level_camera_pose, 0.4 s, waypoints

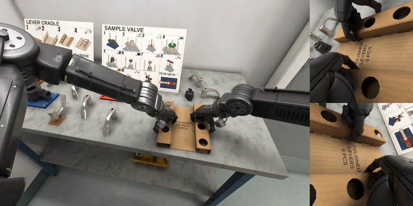R 183 452 344, 7 99 -9, -63 12 77, 44, tips 14 1 100, 13 79 100, 5 37 63, -8 34 56, -18 33 50. L 39 450 337, -9 99 -7, -80 -12 -59, 45, tips 14 -1 99, 13 -81 100, 5 -36 63, -8 -33 56, -18 -33 50. Base. Camera 1349, 0 69 73, 100 0 0
R546613336507599491437512577044t500500500i500500500m500500500r500500500l500500500 L510612334491599493420488441045t500500500i500500500m500500500r500500500l500500500 B500500500

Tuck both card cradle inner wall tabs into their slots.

R546614336508599490437513576028t500501499i497487500m500500499l501500500 L509614335490599493421487440030t508499500i493522498m500499501
